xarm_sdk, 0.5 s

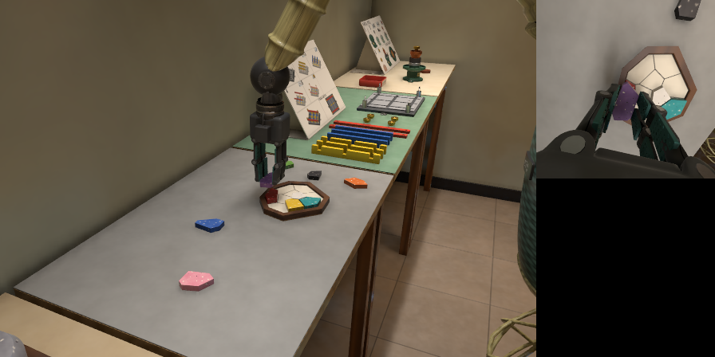R 698 -178 76, 1 0 -100, -100 7 -1, 31. Camera 356 755 517, 32 -85 -42, -94 -34 -1
arm.set_servo_cartesian([697.9, -178.0, 76.0, -179.5, -0.1, -94.1])
arm.set_gripper_position(239)

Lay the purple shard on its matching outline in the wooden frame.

arm.set_servo_cartesian([675.7, -233.0, 57.6, -179.6, -0.2, -121.2])
arm.set_gripper_position(209)
